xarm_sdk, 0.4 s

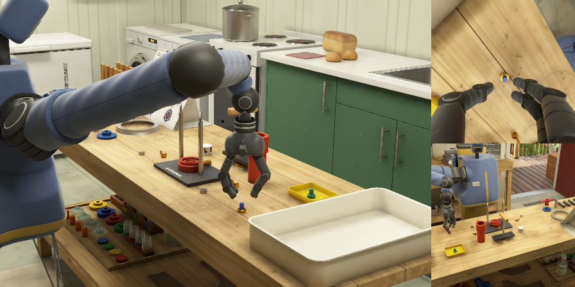R 611 -404 64, 0 0 -100, -79 62 0, 36, tips 0 -30 177, 15 29 178, -15 28 178. Camera -332 -1966 742, 46 84 -28, 88 -48 0
arm.set_servo_cartesian([610.7, -403.9, 63.5, 179.9, -0.4, -128.2])
arm.set_gripper_position(202)
arm.move_thumb(0.0, -30.3, 176.8)
arm.move_index(15.2, 28.9, 178.1)
arm.move_middle(-15.2, 27.9, 177.8)

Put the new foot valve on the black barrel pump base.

arm.set_servo_cartesian([607.0, -404.3, 42.0, 179.7, -0.4, -127.7])
arm.set_gripper_position(143)
arm.move_thumb(0.0, -24.3, 176.8)
arm.move_index(15.2, 23.9, 178.1)
arm.move_middle(-15.2, 23.9, 177.8)
